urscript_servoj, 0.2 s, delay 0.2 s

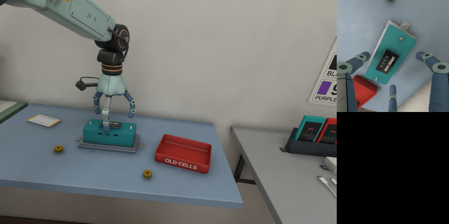R joints 21 36 68 4 66 -20, 553 -211 943, 0 0 -100, 100 -3 0, 112, tips 0 -64 147, 56 32 147, -55 32 146. Torso joints 221. Camera -53 -348 1275, 90 -7 -44, -2 -99 12
servoj([0.3620, 0.6327, 1.1936, 0.0670, 1.1524, -0.3564])
rq_move(54)
set_thumb([0.000, -0.064, 0.147])
set_index([0.056, 0.032, 0.147])
set_middle([-0.055, 0.032, 0.146])
set_torso([0.221])

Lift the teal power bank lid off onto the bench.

servoj([0.3614, 0.6386, 1.1978, 0.0673, 1.1440, -0.3560])
rq_move(53)
set_index([0.055, 0.032, 0.147])
set_middle([-0.056, 0.032, 0.147])
